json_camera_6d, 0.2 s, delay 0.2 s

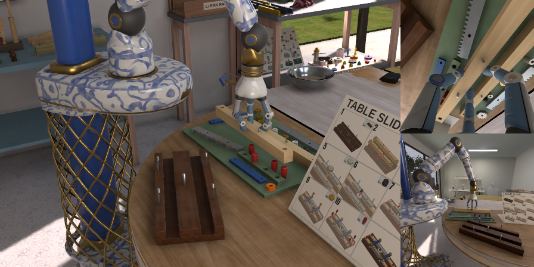R 139 -24 1385, -2 92 40, 90 -16 41, 45, tips 0 -15 149, 30 24 146, -30 24 146. Base. Camera 1426, -4 -90 -42
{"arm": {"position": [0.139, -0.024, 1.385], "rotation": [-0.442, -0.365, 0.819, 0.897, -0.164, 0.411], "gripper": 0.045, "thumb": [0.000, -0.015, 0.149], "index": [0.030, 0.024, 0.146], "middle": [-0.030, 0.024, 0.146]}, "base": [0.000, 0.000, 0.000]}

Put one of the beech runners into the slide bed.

{"arm": {"position": [0.068, -0.018, 1.310], "rotation": [-0.340, -0.386, 0.858, 0.940, -0.118, 0.320], "gripper": 0.029, "thumb": [0.000, -0.002, 0.144], "index": [0.030, 0.016, 0.146], "middle": [-0.029, 0.016, 0.146]}, "base": [0.000, 0.000, 0.000]}
